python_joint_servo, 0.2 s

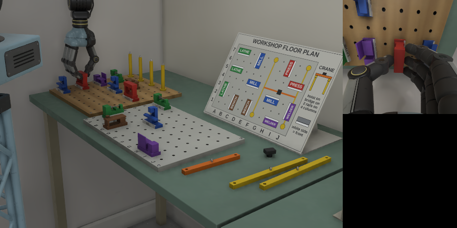R joints 18 61 37 91 -44 46 -105, 772 93 65, -4 3 -100, -79 61 5, 20, tips 0 -24 176, 30 19 178, 0 19 178, -30 19 179. Torso joints 609. Camera -813 -743 539, 90 26 -35, 28 -96 0
arm.servo_j([0.314, 1.066, 0.646, 1.587, -0.766, 0.802, -1.839])
arm.gripper.move(0.020)
arm.move_thumb(0.000, -0.024, 0.176)
arm.move_index(0.030, 0.019, 0.178)
arm.move_middle(0.000, 0.019, 0.178)
arm.move_ring(-0.030, 0.019, 0.179)
torso.move(0.609)

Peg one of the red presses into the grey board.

arm.gripper.move(0.005)
arm.move_thumb(0.000, -0.021, 0.175)
arm.move_index(0.030, 0.020, 0.177)
arm.move_middle(0.000, 0.016, 0.177)
arm.move_ring(-0.030, 0.016, 0.178)
